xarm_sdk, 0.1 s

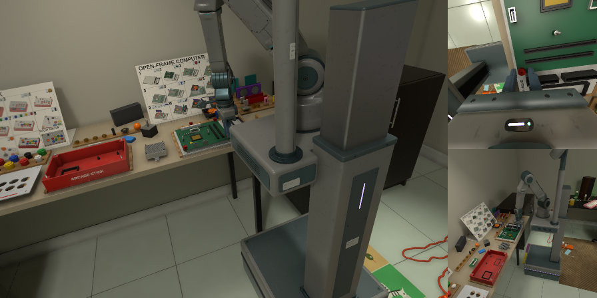R 303 196 44, 0 -1 -100, 100 -8 0, 25. Base. Camera -582 492 544, 81 -25 -52, -35 -93 -11
arm.set_servo_cartesian([302.6, 195.6, 44.2, 179.9, 0.5, 85.2])
arm.set_gripper_position(190)
base.move(0.0, 0.0, 0.0)

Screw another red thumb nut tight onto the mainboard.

arm.set_servo_cartesian([302.6, 195.7, 45.2, 180.0, 0.4, 113.0])
